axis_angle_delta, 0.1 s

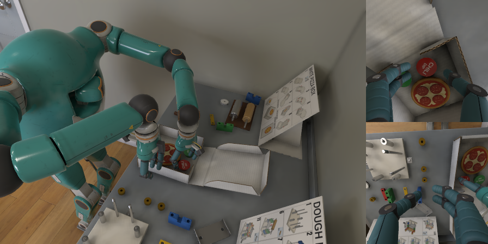R 483 -179 194, 8 1 -100, 0 100 1, 20, tips 0 -19 145, 12 18 146, -12 18 146. L 531 3 49, 1 0 -100, -50 -87 -1, 65, tips 0 42 146, 12 -41 147, -12 -41 147. Base. Camera 678 -566 798, -21 70 -68, 94 34 7

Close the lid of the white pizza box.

right position: 4.0 2.4 -1.1; rotation: 0.11 -0.99 0.06 7.7; gripper: 2.1; thumb: 0.0 0.0 0.0; index: 0.0 0.0 0.0; middle: 0.0 0.0 0.0
left position: 0.3 0.3 4.7; rotation: -0.71 0.24 0.66 1.9; gripper: 10.6; thumb: 0.0 2.3 0.0; index: 0.0 -2.1 0.0; middle: 0.0 -2.3 0.0
base: 0.0 0.0 0.0
